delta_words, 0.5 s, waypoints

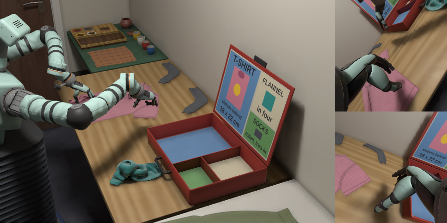R -116 971 1692, -17 91 39, 97 10 20, 61, tips 13 -10 103, 13 89 104, 5 37 63. L -399 990 1751, 0 100 0, -99 0 -13, 36, tips 13 -15 104, 18 -64 105, 4 -64 105. Base. Camera 1882, -1 51 86, 100 2 0

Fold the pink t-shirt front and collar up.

R left 3 down 12 away 19 tipaway 4 cw 4 tipright 1 close 33t500524501i500477501m500500500 L down 9 away 1 ccw 3 close 17t500492499i500507499m500504499
